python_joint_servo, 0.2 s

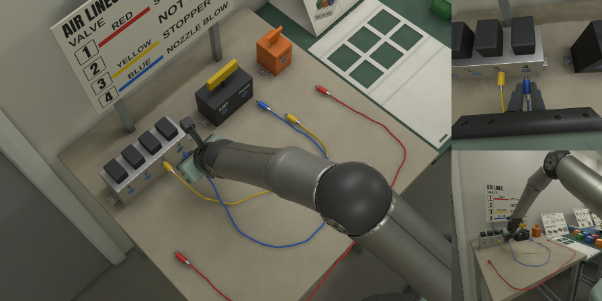R joints 73 45 -11 94 12 6 0, 127 -681 895, 0 -58 -82, -100 0 0, 13. Torso joints 533. Base. Camera 403 -187 2026, -27 -35 -89, -70 71 -7
arm.servo_j([1.272, 0.794, -0.199, 1.646, 0.215, 0.105, -0.002])
arm.gripper.move(0.013)
torso.move(0.533)
base.move(0.000, 0.000, 0.000)

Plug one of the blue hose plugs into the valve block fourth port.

arm.servo_j([1.282, 0.803, -0.195, 1.611, 0.214, 0.161, -0.005])
arm.gripper.move(0.000)
